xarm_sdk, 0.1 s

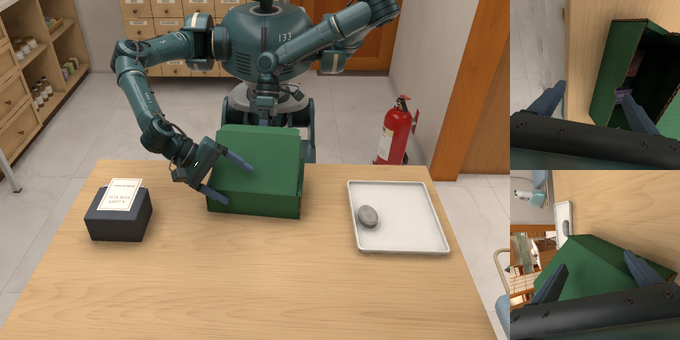R 605 -40 95, 5 81 -59, 28 -57 -77, 90. L 407 16 78, 53 -4 -85, 85 -7 53, 90. Base. Camera 1361 76 742, -78 -7 -62, -8 100 -2
right.set_servo_cartesian([604.7, -40.2, 95.2, -127.3, -14.9, 7.6])
right.set_gripper_position(697)
left.set_servo_cartesian([406.7, 16.1, 78.4, 148.1, 0.1, 85.5])
left.set_gripper_position(693)
base.move(0.0, 0.0, 0.0)

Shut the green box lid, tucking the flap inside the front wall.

right.set_servo_cartesian([604.7, -40.3, 95.3, -127.3, -15.0, 7.6])
left.set_servo_cartesian([419.1, 14.7, 70.5, 149.5, 0.1, 85.5])
base.move(0.1, 0.0, 0.0)
